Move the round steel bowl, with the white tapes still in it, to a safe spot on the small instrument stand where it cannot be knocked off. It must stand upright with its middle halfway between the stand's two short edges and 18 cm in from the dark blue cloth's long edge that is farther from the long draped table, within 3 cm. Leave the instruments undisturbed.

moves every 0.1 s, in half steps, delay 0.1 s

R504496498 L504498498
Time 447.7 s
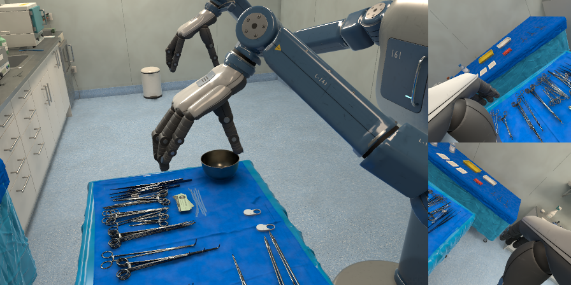C526 R483588590501600500402501478136t521485675i530648677m506649678r482650673l460647646e577588664 L494595429500600500598500522136t521515675i530351677m506351678r482350673l460353646e601589372

Lt500502500i500497499m500499500
Lt500512495i500483492m500492495r500496498l500499499
R504498498 Lt498523488i500473482m500482488r500492495l499492495
Lt503531480i500470475m500474481r500474481l498484489
Lt507526480m500474480r500470478l497474478
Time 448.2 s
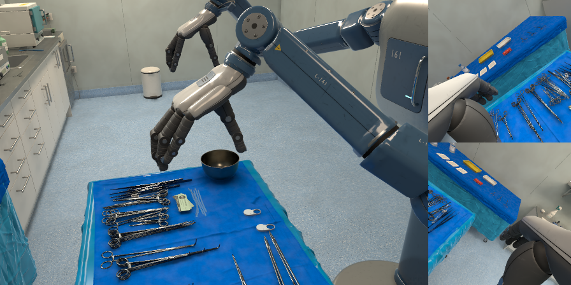C526 R483588590501600500402501478136t521485675i530648677m506649678r482650673l460647646e577588664 L494595429500600500598500522136t521527670i530336670m506342672r482346670l461353646e601589372

Lt503515485i500491489m500486486r500473477l497476476
Lt502509492i500496494m500492491r500489488
Lt501502497m500496494r500497494l498492490
Lt497499500i500501500m500499499r500503501l499498498
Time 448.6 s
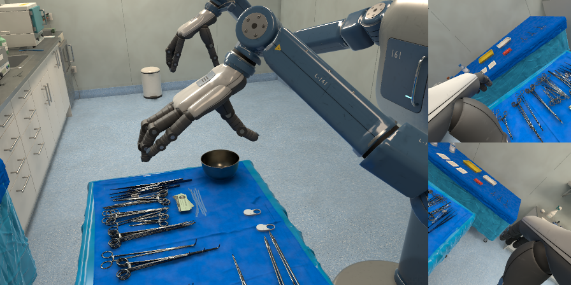C526 R483588590501600500402501478136t521485675i530648677m506649678r482650673l460647646e577588664 L494595429500600500598500522136t526553652i530317650m506318652r482314645l458326622e601589372

L504500509t495488509i500506506m500505506r500506506l502506507
L505504526500504500500t495488510i500509510m500509510r500509510l503510510
L509512553500506500500i500510511m500511511r500510511l503511512
L511518578500508500500t499493504i500511510m500511510r500511510l501510509
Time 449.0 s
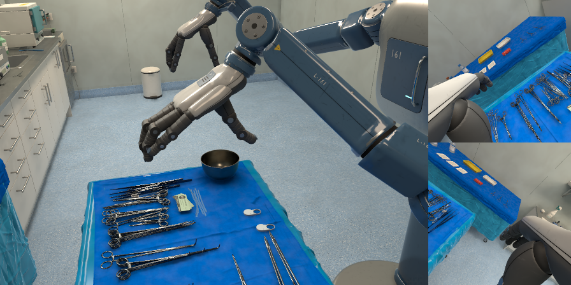C526 R483588590501600500402501478136t521485675i530648677m506649678r482650673l460647646e577588664 L495596432500600500598500521136t522544659i530322654m506321656r482320650l459330627e600589373

L513524597500508500500t500491504i500511509m500511509r500511509l500509508
L512526604500508500500t500489506i500511509m500511509r500511509l500509508
L511526607500510500500i500511508m500511508r500511508l500503503
L513528608500512500500i500506504m500505504r500505504l500504503e465518553
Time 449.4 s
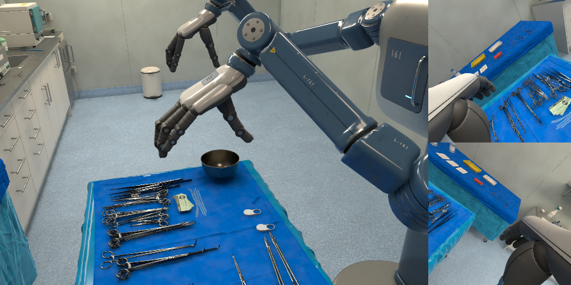C526 R483588590501600500402501478136t521485675i530648677m506649678r482650673l460647646e577588664 L496601450500600500599500516136t521534664i530335667m506335668r482334662l460342639e594593381

L513528606503510501500t500498501i500505503m500505503r500505503e466516552
L514530605503510501500t500497502i500503502r500503502
L514532605502512499500t500498501
L513534606500512500500t500497502l500499499
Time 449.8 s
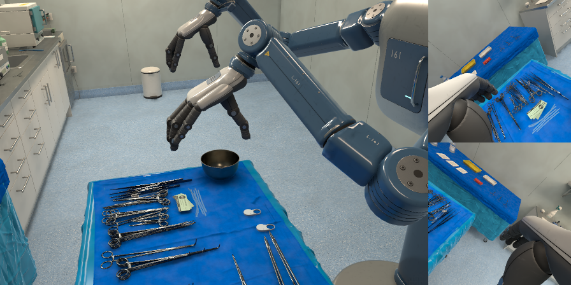C526 R483588590501600500402501478136t521485675i530648677m506649678r482650673l460647646e577589664 L499607472500600500600500509136t521528668i530343672m506343674r482342668l460347642e587597392

L513534606501510502500t500497502
L514536605501510502500t500496501i500502501m500501500
L513540602503510501500t500498501i501500500m500501500e478520563
L512544600502510499500m500500501l499496497
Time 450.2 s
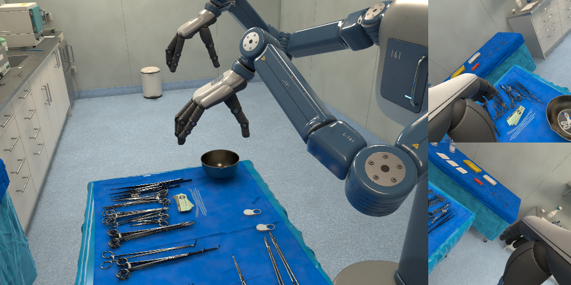C526 R483588590501600500402501478136t521485675i530648677m506649678r482650673l460647646e576589664 L501614494500600499600500501136t521523671i530345673m506344674r482343669l461350644e582602405

L512546600503510501500i500499500m500499500
L514548599501508502500l499495497
L512552591501506502500l499496498
L510554581501506502500l499496497
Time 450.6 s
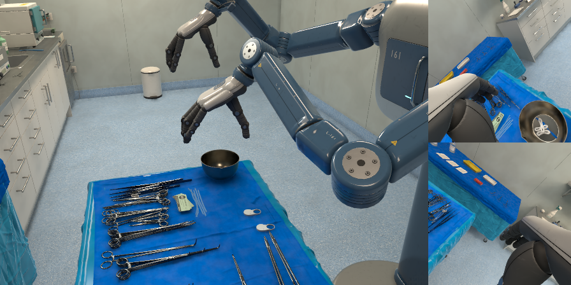C526 R483588590501600500402501478136t521485675i530648677m506649678r482650673l460647646e576589664 L503624515500600500600500495136t521523671i530344673m506343674r482343669l461349643e578606418

L508550562503504501500l500499499e499520542
L508540542
L505524522
L505510506
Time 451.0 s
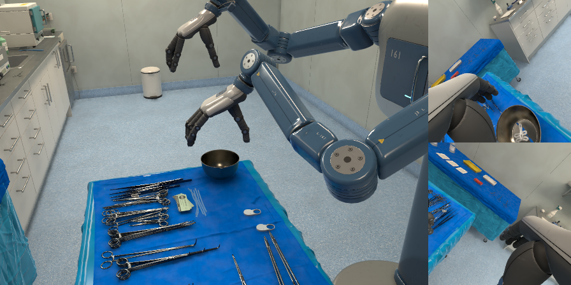C526 R483588590501600500402501478136t521485675i530648677m506649678r482650673l460647646e576588664 L504635529500600500600500492136t521523671i530344673m506343674r482343669l460346641e578610427

hold
hold
hold
hold
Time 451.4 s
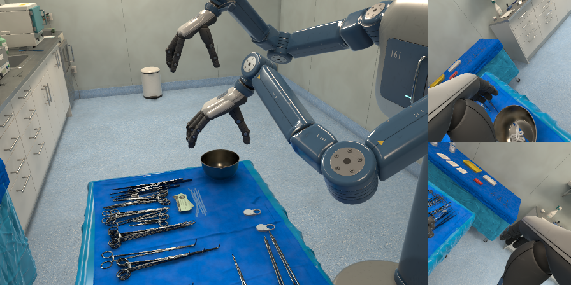C526 R483588590501600500402501478136t521485675i530648677m506649678r482650673l460647646e576588664 L505636531500600500600500492136t521523671i530344673m506343674r482343669l460346641e578611428

hold
L503496497
L503494497
hold
L504496498
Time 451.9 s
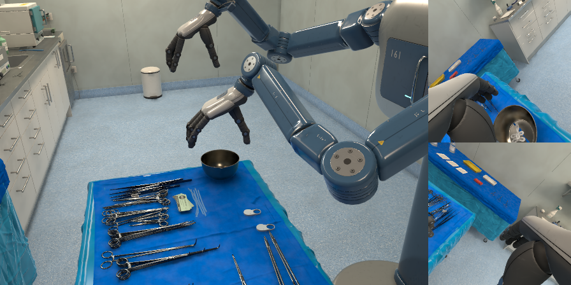C526 R483588590501600500402501478136t521485675i530648677m506649678r482650673l460647646e576589664 L505636530500600500600500492136t521523671i530344673m506343674r482343669l460346641e578611428

hold
L504502498
L504514498
L503530497
L503546497
